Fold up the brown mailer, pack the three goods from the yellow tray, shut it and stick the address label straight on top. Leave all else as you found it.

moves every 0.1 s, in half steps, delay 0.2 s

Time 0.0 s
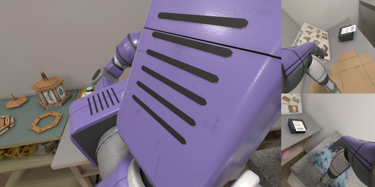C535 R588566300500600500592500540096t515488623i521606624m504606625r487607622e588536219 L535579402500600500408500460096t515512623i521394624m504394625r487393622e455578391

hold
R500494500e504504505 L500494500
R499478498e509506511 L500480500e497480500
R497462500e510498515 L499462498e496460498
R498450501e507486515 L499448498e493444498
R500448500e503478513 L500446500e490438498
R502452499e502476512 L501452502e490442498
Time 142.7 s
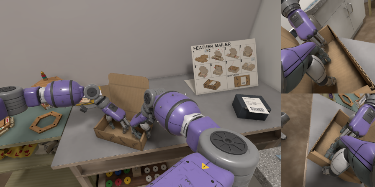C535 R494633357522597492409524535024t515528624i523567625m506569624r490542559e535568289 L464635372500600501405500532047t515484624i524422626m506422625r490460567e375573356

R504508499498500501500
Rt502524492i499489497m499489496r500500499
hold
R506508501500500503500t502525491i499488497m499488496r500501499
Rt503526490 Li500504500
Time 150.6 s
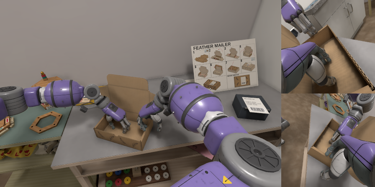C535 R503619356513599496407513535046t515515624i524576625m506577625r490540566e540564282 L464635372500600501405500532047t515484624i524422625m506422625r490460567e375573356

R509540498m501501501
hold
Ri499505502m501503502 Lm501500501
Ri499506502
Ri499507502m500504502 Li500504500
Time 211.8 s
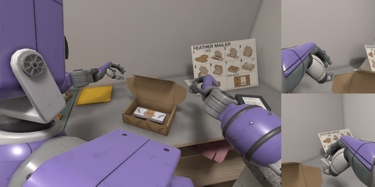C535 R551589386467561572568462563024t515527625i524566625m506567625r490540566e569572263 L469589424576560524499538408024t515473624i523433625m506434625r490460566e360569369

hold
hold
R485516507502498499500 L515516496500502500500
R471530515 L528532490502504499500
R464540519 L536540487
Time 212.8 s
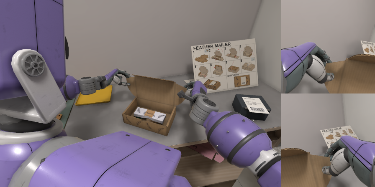C535 R544597390467559574569461561024t515527625i524566625m506567625r490540566e567579268 L476597421577559522497538408024t515473624i523433625m506434625r490460566e365576371

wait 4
L499500498
hold
hold
hold
Rt500506500i500496500m500495500 Lt500495500i500504500m500504500
hold
Rt500506500i499496500m500495500 Li500504500m500504500
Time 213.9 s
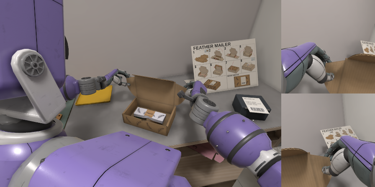C535 R544597390467559574569461561024t515527625i524566625m506567625r490540566e567579268 L476597421577559522497538408024t515473624i523433625m506434625r490460566e365576371

Rt500506500i499495500m500495500 Lt500496500i500504500m500504500
Rt500506500m500495500 Li500504500m500504500
Rt500506499i500495500m500495500 Lt500497500i500504500m500504500
Rt500506499i500495500m500495500 Lt500496500i500504500m500504500
Rt500501500i500495500m500495500 Li500504500m500504500
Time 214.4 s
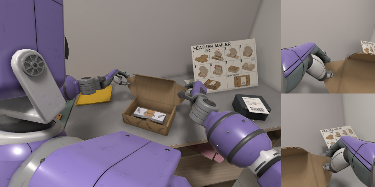C535 R544597390467559574569461561007t515537625i523559625m506558625r490540566e567579268 L476597421577559522497538408011t515466624i524440625m506441625r490460566e365576371

Rt500501500i500499500m500499500 Lt500496500i500505500m500505500
Rt501507498i500498499m500498499r500500499 Lt500496500i500505500m500505500
Rt502513495i499497498m500497497r500500497 Lt500499500i500501500m500501500
Rt502515495i499495498m499495497 Lt501494497i499503498m500501498r500500499
Rt501513495m499494497r500500497 Lt501489495i498505497m499503497r500500497
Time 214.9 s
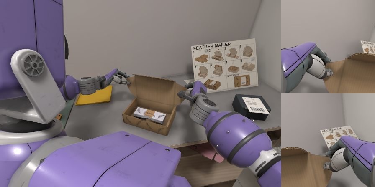C535 R544597390467559574569461562002t515538625i524556625m507555626r490540565e567579268 L476597421577559522497538408003t515463625i524444626m507446626r490460566e365576371

Ri499494498r500500497 Lt501487495m499505497
Lt501489496r500500497
Rr500500497 Lr500500497
hold
Rr500501497 Lt501490497r500500497
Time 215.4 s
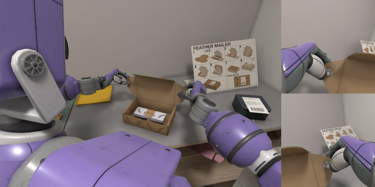C535 R544597390467559574569461562000t515540624i524556625m506555625r490541561e567579268 L477597421577559522497538408000t515461623i523445625m506446624r490460562e365576371

R498502497500508500500 L499502498500492500500e505498503
R493504491499522498500 L497504490501478502500r500499497
R488504484498534501500r500501499 L496504483498466501500
R485504484497540505500e488526530 L498504478493460501500
R484504487493540508500 L501504479490460500500r500499499
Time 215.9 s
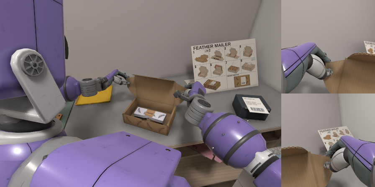C535 R543597389475560576574461555000t515540624i524556625m506555625r490542557e566581269 L476597420575560530506539408001t515461624i523445625m506445625r490459558e367576371

R483502491492538509500 L504504479487462500500
R481502492492536512500m500492496r500501499 L505502481486464498500
R481502495491532517500 L509502483481468495500m500509496r500499499e559514517
R478502498491530520500t503510497m499490495 L512502483477470493500
R477502500490530523500 L515502483475470492500
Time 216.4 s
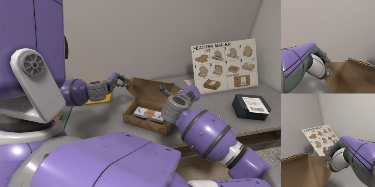C535 R541598385496563578591471529000t513541623i523554625m507558626r490543556e562588279 L475598416562563547537529412000t513459623i523446624m506443626r490458557e379583375

R477502503493530523500 L517502483477472490500
R477502506497530525500e468516559 L520502484477472488500t503494498i500504499m499510495
R478504508498530527500e467514557 L522504485479472486500
R479504509498530527500e464514554 L521504488480470485500
R479506509503526526500 L520506489482472481500
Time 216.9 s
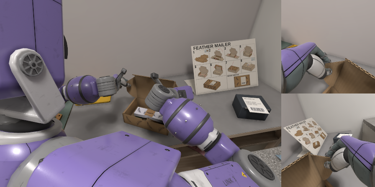C535 R536597385504567574600491503000t514541624i523555625m506556625r490543556e555593293 L478598412555567549561508421000t514459623i523446625m507445625r490457556e394586377

R481510508508522527500 L520508489484478474500t502492497m499506498
R482512507515520529500 L520510489486482470500
R481512508518518529500t502511496m500494498 L520512489489482468500e518524488
R481514508521518529500 L518512491491482466500
R481514508521518529500 L520514489490482465500
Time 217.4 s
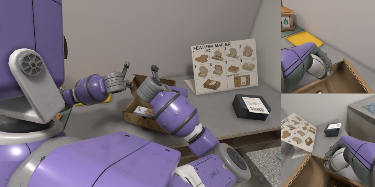C535 R532598386504562578597516482000t515540624i523554624m506554624r490543556e547598302 L481598409558562552575483436000t515461623i523446625m507447624r490457556e405592376

R482520499525514521500 L512520483498488468500e505550468
R479532483531506506500e481550454 L502532470514496473500t501489496i499502499m499506498e481564457
R479544471535498495500e481562425 L493544462527502476500e458570447
R479550468534496488500e479562409 L488550463532506479500e447566443
R483554470532494482500e481552405 L487554467533508487500e444558440
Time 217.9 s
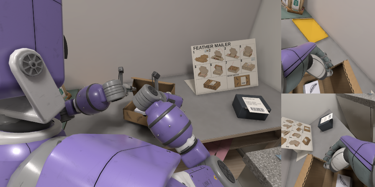C535 R527601383506544590591535477001t514539624i523553624m507557625r490543556e541607299 L482601405566544562575465444002t515462624i523446625m507443625r490457556e406602370

R489556473527490476500e482542404 L486556473533510494500e441548442
R492552478520488471500t505513496i499498499m499491496e482532414 L487552480535510502500t503490497m499510495e449536449
R498550481514490466500e477528423 L486550486536510510500e454530452
R498538488507494471500e478520446 L490538490527508512500e470520465
R499522496
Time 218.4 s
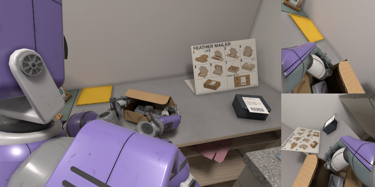C535 R525612376507519598597519489000t513541624i523554624m507557626r490543556e537619276 L478612398571520568570481432001t515461623i523446624m507444625r490457556e392615356

hold
hold
R498504501 Lt502492497
Re495504494 Lt501496499i500501500m500504498
R500502503499498498500 L501502502t500501500i500499500m500499500e498508488
R500502503e485508491 Le497512484
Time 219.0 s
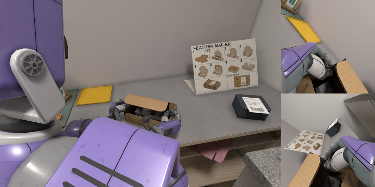C535 R525615374508516598599510490000t514541624i523555624m507557626r490543556e534622269 L477615397572516568570490429000t515460623i523446624m506444625r490457556e388617351

R501502502e484510490 L498500501t500501500i500498500m500498500
Rt505511496i499496499m499490495e484510490 Lt500502500i500498500m500498500e499508486
L497500500t500503500i500496500m500497500
L492498486t500510500i500490500m500491500r500502504e493516469
Re495502497 L483496473t500516501i500485501m500486500r500503506e489522458
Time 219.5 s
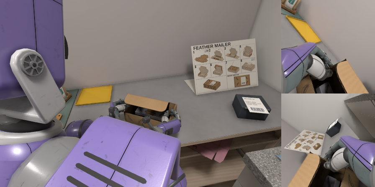C535 R525615374507516598599509491000t514541624i523555624m507556625r490543556e531624267 L476615397572517567569490428006t515463624i523443625m507442625r490457556e388619349

R500502500 L481496464t500519501i500482501m500483500r500503507e487524452
L477496468500502500500t500517501i500483501m500484500r500501506e475512466
L463492492499520506500e428482483
L447486517498540510500e379444502
L449476533495550517500e369414525
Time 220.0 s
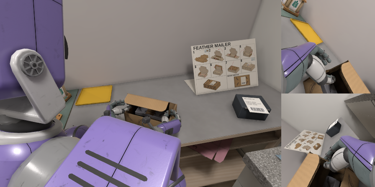C535 R525615374507516598599509491000t515540624i523554625m508556625r490543556e530624266 L473614391573517567569490428046t515484625i523422626m507422625r490460564e385623339

L466472537495550522500r500500501
L486468540494548528500
L497466541494544531500
L503464539496542534500
L507464531502542534500
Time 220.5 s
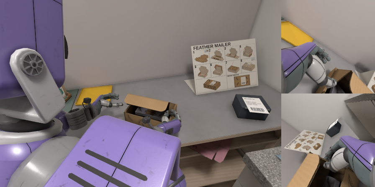C535 R525615374507516598599509491000t515540624i523554625m508555625r490543556e530624266 L464609397589533533537495407057t515489625i523417626m507417625r490460566e358602347

L514462517509540534500
L521458504516540533500
Ri500497500 L527458492522538534500
L529460485523536532500
L531460481526536533500
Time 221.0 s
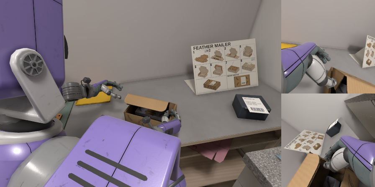C535 R525615374508516598599509491000t515540624i523554625m508555625r490543556e530624266 L466600402581558504501505400057t515489625i523417626m507417625r490460566e354582359

L531460481528536532500
L533462481526536533500e538470538
L537468478525534534500
L546478471524532537500
L552488463524530540500
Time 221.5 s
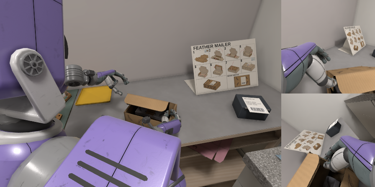C535 R525615374508516598599509491000t515540624i524554625m508555625r490543556e530624266 L473591397561579497466523409057t515489625i523417626m507417625r490460566e362575368

L560498460524526542500
L562502458522524544500
L565504456522524544500e622466538
L566504455522524544500e623458529
L563506454524522542500
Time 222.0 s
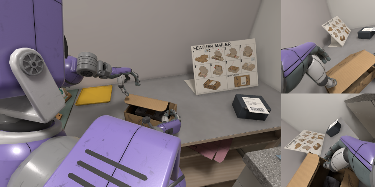C535 R525615374508516598599509491000t515540624i524554625m508555625r490543556e529624266 L486589388529596503436522426057t515489625i523417626m507417625r490460566e384570380

L560510457522522541500
L546522474514514527500
L528532493
L515540503
L512538503
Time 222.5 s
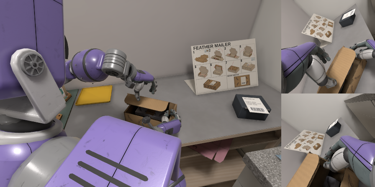C535 R525615374507516598599509491000t515540624i524554625m508555625r490543556e529624266 L500591378496598518418508443057t515489625i523417626m507417625r490460566e413562384

L510526502
hold
hold
hold
Rt502506498i500499499m499495498 Li501500499
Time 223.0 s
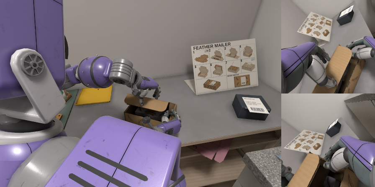C535 R525615374507516598599509491000t515540624i524554625m508555625r490543556e530624266 L503598379496598519418508443057t515489625i523417626m507417625r490460566e415566384

R503500500t501500500i500499500m500499500 Lt501500499
Rt500499500i500501500m500501500
R503498500t500499500i500502500m500502500
Rt500499500i500503500m500503500
R502496493500498500500t500498500i500504500m500503500
R503492462497490500500t500491499i500509500m500508499r500498504e507494448 Li501500501
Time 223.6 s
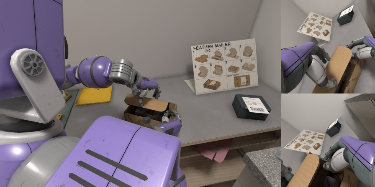C535 R526615374507517598599509491004t515537625i524556625m508557625r490543556e530624266 L503598379497598518418508443057t515489624i524417625m507417625r490460566e415566384

R509488431494478499500t500488500i500510500m499509500r500497506e530474407
R528482436490464498500t500490499r500497507e567440395
R550478463485454494500r500499506e596408408 Li500501500
R550472496480450491500t500499500e601392447
R544468513474450487500t500502500e606374482
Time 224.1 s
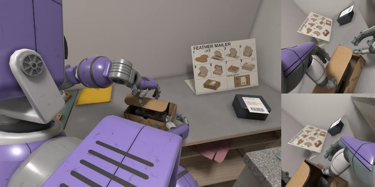C535 R529613363489522597599508509027t515525624i524567625m507567625r490540562e537618251 L503598379497598518419508443057t516489624i524416626m507417625r490460566e415566384

R537466524472452484500r500500501 Li500501500
R537468530469456481500r500500501
R533476535473458476500
R530482540478460469500 Li500501500
R525492544484462464500
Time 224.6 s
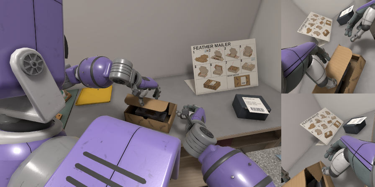C535 R538606367456546577588502548026t515526624i524567625m507567625r490540566e561589247 L503598379497598518418508443057t516489624i524417625m507417625r490460566e415566384

R521498545487464459500
R517502547491464456500
R515504547492464455500
R515506547492464455500
R513506546492464455500
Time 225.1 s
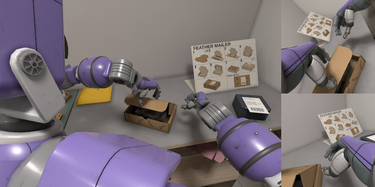C535 R543605378455570555564483575026t515526624i524567625m507567625r490540566e567579258 L503598379497598518418508443057t516489624i524417625m507417625r490460566e415566384

R509506547493464457500
R503506549495462458500
R487508551498458463500
R473510555501452466500
R461514557503450472500
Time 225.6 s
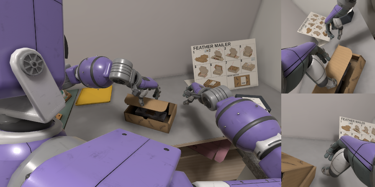C535 R546607390470587538527470591026t515526624i524567625m507567625r490540566e567576273 L503598379496598518418508443057t516489624i524417625m507417625r490460566e415566384

R455512556504450473500
R453512556506450475500
R453514556506450475500
R449514558506448475500
R444516558504452476500
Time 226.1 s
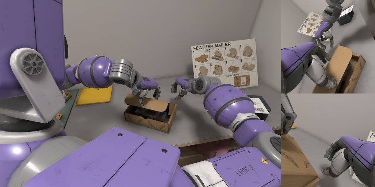C535 R535611404476593529478466591026t515526624i524567625m507567625r490540566e562577293 L503598379496598518418508443057t516489624i524417625m507417625r490460566e415566384

R429526552503464482500e449502577
R418534545501478489500e452506559
R444526527e471506534
R481510508502500499500
R500500500
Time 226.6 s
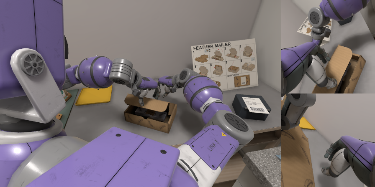C535 R518617417482595524445470578026t515526624i524567625m507567625r490540566e549579313 L503598379497598518418508443057t516489624i524417625m507417625r490460566e415566384

hold
R500502500
R496512495500498500500 L499506498503500498500
R494522489500496500500 L499508498507500492500
R492528486 L499512498507498489500i499500500
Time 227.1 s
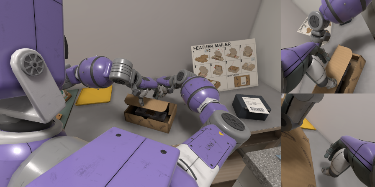C535 R517618417482595525446469578026t515526624i524567625m507567625r490540566e548580314 L503598379497598519418508443057t516489624i524417625m507417625r490460566e415566384

R492524486 L499512498507498489500t500500501
R495518491 L499516498510498487500e484514500
R499506496 L497516500512500483500
Rt501499501 L494518499515500480500t500499500i501500500
L496520501515500480500
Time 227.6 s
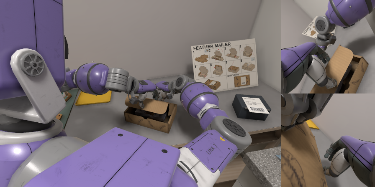C535 R516623414482595525444469577025t514527624i524567625m507567625r490540566e549583312 L503601379506596526421521443058t515490625i523417625m507417625r490460566e412569383

R500502500 L498524504514500479500
Rt502498501 L499528508514500479500
L502532512510500484500i500500501
L504534515507500489500
Rt503498500 L503534510508500491500t501499500
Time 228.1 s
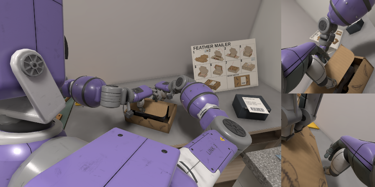C535 R516623414482595525444469577025t514527625i524567625m507567625r490540566e549583312 L503606380523590537426541447057t514489624i524417625m507417625r490460566e405577382

L498536501508500491500i500500499e487524490
L496538495
Rt503498500 L497536493
Rt504498500 L496524495
Li500501500
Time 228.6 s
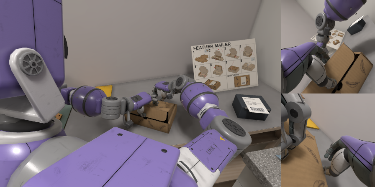C535 R516623414482595525444469577025t514527624i524567625m507567625r490540566e549583312 L503614380528587542429548449058t515490624i524416625m507417625r490460566e402583380

Rt504497500 Lt501497500
L501506502i500503501
L501506502497500502500t501501500i500499501m500496500
L497508500485500507500t500506500i500495501m500493500
L495510497473500511500t500507500i500494500
Rt504496501 L493512495471500518500t500505500
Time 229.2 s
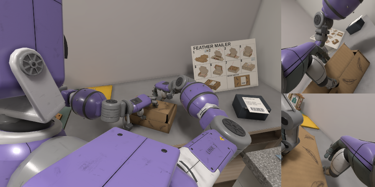C535 R516623414482595525444469577025t515527624i524567625m507567625r490540566e549583312 L502616380528587540428547448061t516491624i523415626m507415625r490460566e402585379

L496512495476500522500i501498500e517472512
L498508497479500525500i501500500
Rt504497501 L498508497480500526500
L500512497481500528500i501502500m499501500
L502516499481500528500m499502500
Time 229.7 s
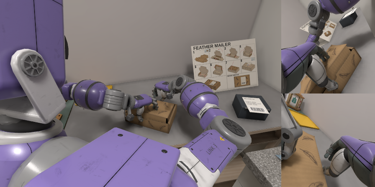C535 R516623414482595525444469577026t515526624i524567625m507567625r490540566e549583312 L501618378514597521423524441073t515497624i524408625m507409625r490460566e404580381

L503518500482500525500i500504500
L503516500482500522500m500502500
Rt503497501 L502512499487500516500i500505501
Li500505501
hold
